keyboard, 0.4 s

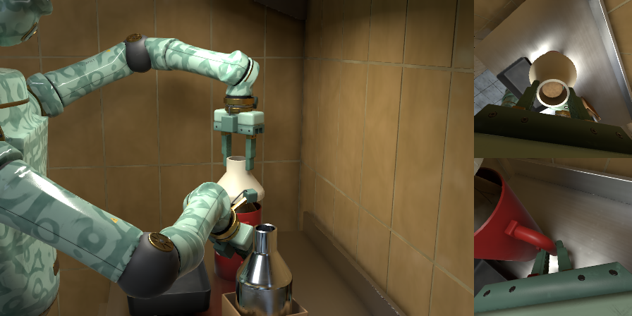R 34 456 1069, 44 74 52, 76 0 -65, 15. L 5 264 1162, 0 100 0, 80 0 -60, 53. Base. Camera 534, 0 21 98, 100 -1 0

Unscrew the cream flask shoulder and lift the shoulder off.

R> x15 L> r69 w5 x10
